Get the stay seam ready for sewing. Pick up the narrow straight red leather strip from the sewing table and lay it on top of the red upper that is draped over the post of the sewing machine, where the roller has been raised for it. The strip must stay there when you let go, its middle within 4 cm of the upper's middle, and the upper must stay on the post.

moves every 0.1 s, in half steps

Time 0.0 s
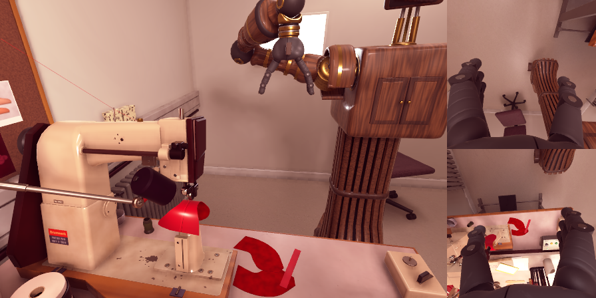C522 R548528441500600500598500479126t500425645i523574647m500574647r477574647e519500517 L732556372500600500402500521126t500576645i523426647m500426647r477426647e769456437

hold
R500496500e500496500 L500496500
R500484500e500486500 L500484500e500486500
R500470500e500472500 L500470500e500472500
R501458502e502454503 L501458502e500460500
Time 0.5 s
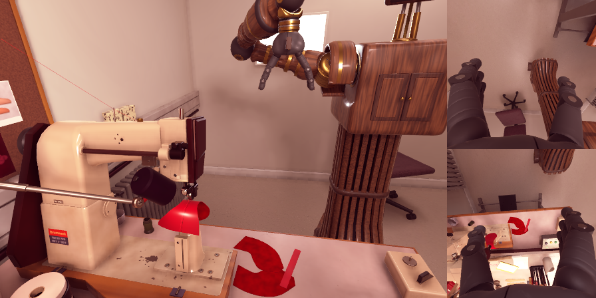C522 R548525441500600500598500479126t500425645i523574647m500574647r477574647e519496517 L732553372500600500402500521126t500576645i523426647m500426647r477426647e769453437

R501450502e511432509 L501450502e499454503
R500448500e515426512 L501448502e498454504
R500452500e507442507 L500454500e499458503
R500458500e501458502 L500458500e500460500
R500460500e500462500 L500460500e500460500
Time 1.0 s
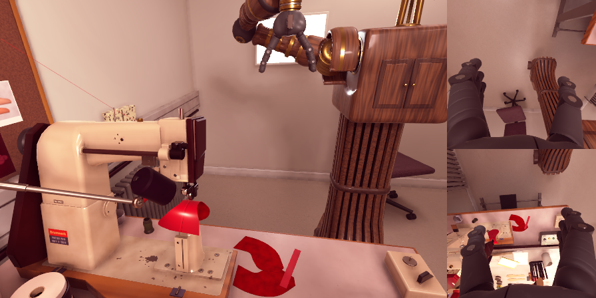C522 R548511441500600500598500479126t500425645i523574647m500574647r477574647e522480519 L732539372500600500402500521126t500576645i523426647m500426647r477426647e769441438

R500462500e499462498 L500460500e500460500
R500462500e499464498 L500462500e499460498
R501460502e500462500 L500460500e499460498
R501460502e500462500 L500460500e500460500
R500460500e500460500 L500460500e500460500
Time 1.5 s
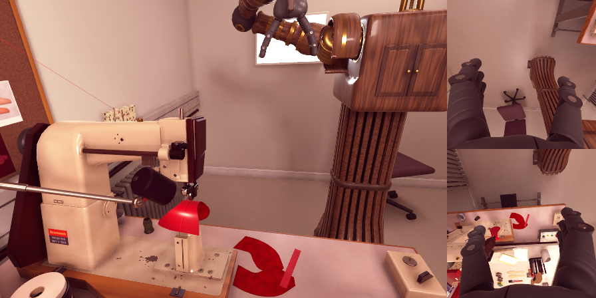C522 R548500441500600500598500479126t500425645i523574647m500574647r477574647e522469519 L732528372500600500402500521126t500576645i523426647m500426647r477426647e769430438

R500464500e495468496 L500464500e502462499
R500472500e483496485 L500472500e503466493
R500486500e483512485 L499486503e503478493
Re493506493 L498496501
L500500500
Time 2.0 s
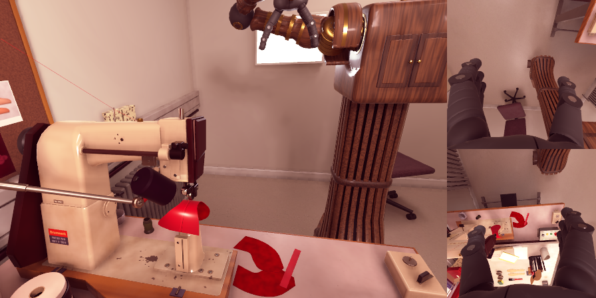C522 R548496441500600500598500479126t500425645i523574647m500574647r477574647e519467516 L732523372500600500402500521126t500576645i523426647m500426647r477426647e769423437

hold
hold
hold
Ri500503499r500503499
Ri500512495r500512495
Ri500518491r500518491
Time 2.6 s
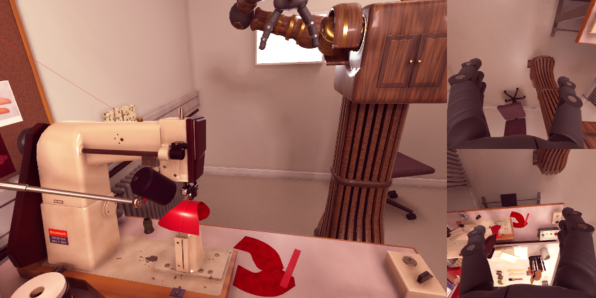C522 R548495441500600500598500479126t500425645i523575646m500574647r477575646e519467516 L732523372500600500402500521126t500576645i523426647m500426647r477426647e769423437

Ri500518490r500518490
Ri500518487r500518487
Ri500513490r500513490
hold
hold
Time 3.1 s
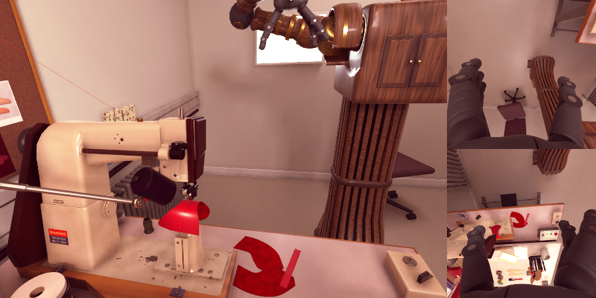C522 R548495441500600500598500479126t500424645i523600631m500574647r477600631e519467516 L732523372500600500402500521126t500576645i523426647m500426647r477426647e769423437

R502504492499498496500t500502500m500499500
R505510482498496489500t500510500i500501499m500490500r500501499
R507522467497492481500t500512500m500488500
R509536448496488472500t500511500m500489500
R512550435492486462500t500509499m500490499
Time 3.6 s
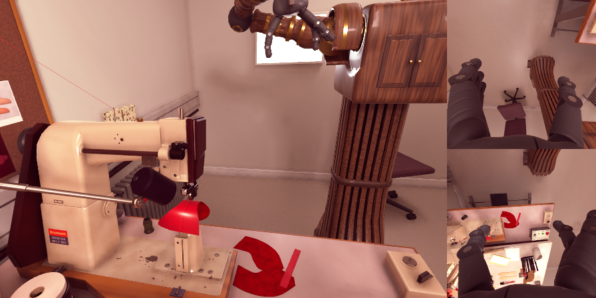C522 R550500434514599498598486485109t500435645i523603629m500562647r477603629e518469513 L732523372500600500402500521126t500576645i523426647m500426647r477426647e770423437

R515558428489486457500t500507499m500489499
R515566425486488457500t500506500m500489500
R515568428484492458500t500506500m500488500e492534477
R518568433481496460500t500507500m500487495
R517568439479500461500t500508500m500488492
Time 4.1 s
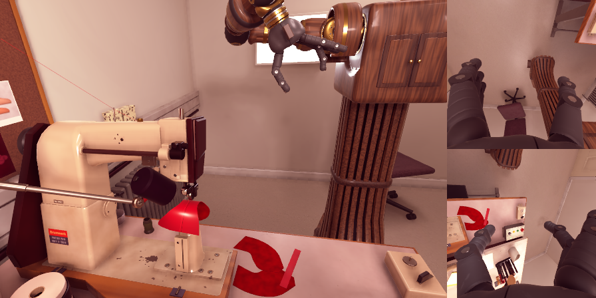C522 R554518415552585490585448499084t500444645i523603629m500545646r477603629e514485505 L732523372500600500402500521126t500576645i523426647m500426647r477426647e770423437

R515568442477502465500t500509500m500487485e498558487
R510564450477506469500t500509499m500489488e500528500
R510560457478508474500t500509496m500489492e501504504 Le498502501
R510558460476512475500t500509492m500490497e500486500
R507560464477514477500t500509489m500494499e501500504 Le503490493
